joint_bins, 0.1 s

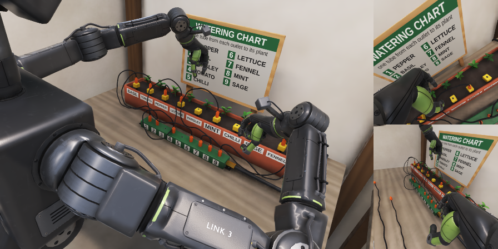R joints 46 62 -25 96 104 -79 -4, 475 -283 225, -22 40 -89, 82 56 5, 26, tips 16 18 107, 16 75 108, 6 44 74, -10 40 66, -22 39 59. L joints 97 4 -75 43 68 -73 39, 697 12 289, -4 -14 -99, -100 5 4, 23, tips 15 -21 124, 15 -73 125, 6 -43 74, -10 -40 66, -21 -39 60. Torso joints 414. Base. Camera -105 -468 664, 70 45 -56, 58 -81 8

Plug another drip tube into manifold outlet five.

129 126 127 126 127 127 128 70 128 128 128 128 128 128 128 128 128 128 128 128 128 128 128 128 126 128 123 128 129 125 61 128 128 128 128 128 128 128 128 128 128 128 128 128 128 128 128 111 128 128
